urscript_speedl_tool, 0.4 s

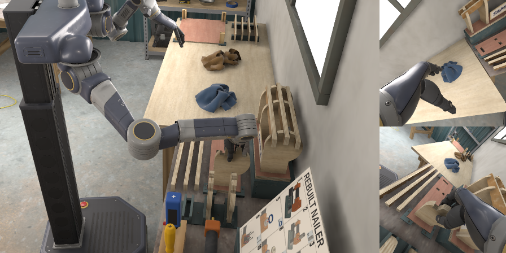R 166 880 1062, -1 100 2, -3 -2 100, 17, tips 16 30 124, 21 63 125, 4 61 125, -13 60 122, -27 58 109. L -71 712 1594, 0 100 0, -100 0 -10, 96, tips 15 12 123, 21 -106 124, 4 -106 125, -13 -107 122, -28 -104 102. Base. Camera 1816, 2 58 81, 100 -3 0

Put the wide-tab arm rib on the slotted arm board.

speedl(in_tool([0.012, -0.014, -0.137, 0.02, 0.00, 0.36]), a=5) # right
rq_move(174) # right
set_thumb([-0.003, -0.009, 0.000]) # right
set_index([0.000, 0.012, 0.000]) # right
set_middle([0.000, 0.015, 0.000]) # right
set_ring([0.000, 0.020, 0.000]) # right
set_little([-0.001, 0.029, 0.000]) # right
speedl(in_tool([0.000, 0.000, 0.000, 0.00, 0.00, 0.00]), a=5) # left
rq_move(0) # left
set_thumb([0.000, 0.000, 0.000]) # left
set_index([0.000, 0.000, 0.000]) # left
set_middle([0.000, 0.000, 0.000]) # left
set_ring([0.000, 0.000, 0.000]) # left
set_little([0.000, 0.000, 0.000]) # left
set_base([0.000, 0.000, 0.000])
